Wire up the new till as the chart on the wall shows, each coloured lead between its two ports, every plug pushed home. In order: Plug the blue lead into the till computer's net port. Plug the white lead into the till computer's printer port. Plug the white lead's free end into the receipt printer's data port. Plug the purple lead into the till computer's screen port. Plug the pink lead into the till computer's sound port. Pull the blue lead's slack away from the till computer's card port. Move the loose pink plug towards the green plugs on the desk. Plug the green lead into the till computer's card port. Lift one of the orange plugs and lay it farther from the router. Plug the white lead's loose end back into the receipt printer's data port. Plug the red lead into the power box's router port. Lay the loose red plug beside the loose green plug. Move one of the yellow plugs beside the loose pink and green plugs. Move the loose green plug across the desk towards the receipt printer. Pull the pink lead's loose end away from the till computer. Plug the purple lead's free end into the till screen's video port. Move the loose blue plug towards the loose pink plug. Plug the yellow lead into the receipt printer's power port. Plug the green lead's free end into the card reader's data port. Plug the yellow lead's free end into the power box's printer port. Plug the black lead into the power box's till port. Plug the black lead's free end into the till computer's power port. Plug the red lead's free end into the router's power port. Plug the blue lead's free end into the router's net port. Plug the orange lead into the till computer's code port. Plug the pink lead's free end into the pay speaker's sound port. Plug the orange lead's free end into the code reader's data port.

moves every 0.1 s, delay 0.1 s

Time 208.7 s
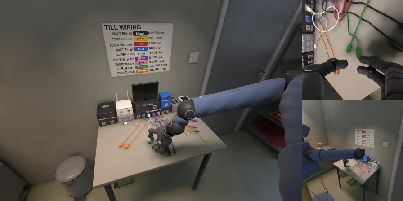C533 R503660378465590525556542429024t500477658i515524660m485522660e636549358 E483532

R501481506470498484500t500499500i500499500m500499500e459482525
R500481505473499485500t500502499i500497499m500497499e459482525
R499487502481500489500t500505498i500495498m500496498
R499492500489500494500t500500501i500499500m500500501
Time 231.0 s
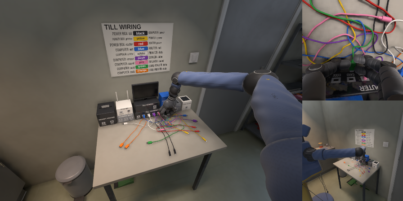C533 R530668453481598504407483469007t500484659i515511661m485516661e617557371 E483532

R496496510499499503500
R496497509
R497498507500500501500
R498498505
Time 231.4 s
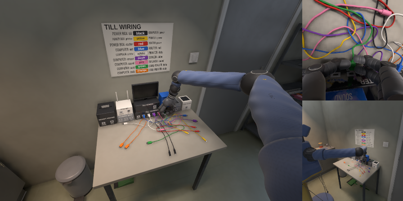C533 R529668457477597503408479468007t500484659i515511661m485516661e614558372 E483532

R499498503
R498499503501500500500t500513493i500489494m500488494
Rt500514491i500488493m500487493
Rt500516490i500487492m500486492
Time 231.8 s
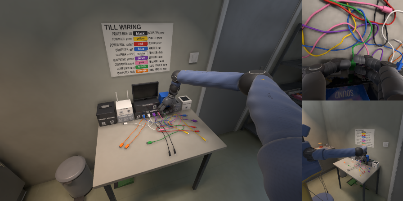C533 R529668459477597503408479467007t500484659i515511661m485516661e613558373 E483532

hold
hold
R498499503
R497499505
R496498507
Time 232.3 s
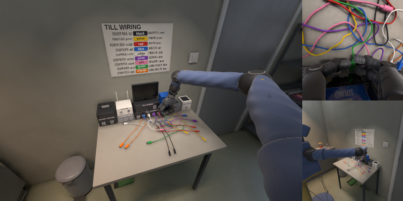C533 R529668460477597503408479467007t500484659i515511661m485516661e613558373 E483532

R495498508
R496499506
hold
hold
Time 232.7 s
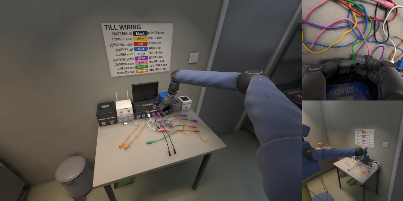C533 R528668461477597503408479468007t500484659i515511662m485516661e611558374 E483532

R499498500t500515491
R499498498t500510493i500492494m500490495
Rt500500498i500503497m500499498
R499498498t500494499i500510498m500505499
R499496497t500493499i500511499m500506499
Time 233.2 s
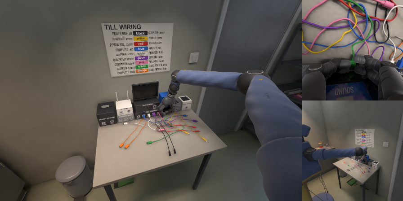C533 R528668461477597503408479468008t500483658i515512660m485516660e612558373 E483532

R500492495t500493501m500507500
R502488491t500497500
R503484486500499500500i500501500m500501500
R500481478500496500500
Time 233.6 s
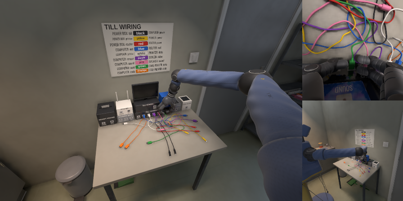C533 R529665458477597503408479467023t500477658i515522660m485522660e615556371 E483532

R495479471500491499500t500501500i500499500m500499500e511487494
R484481465501483499500m500499500
R474484461502475498500
R465488458502468498500
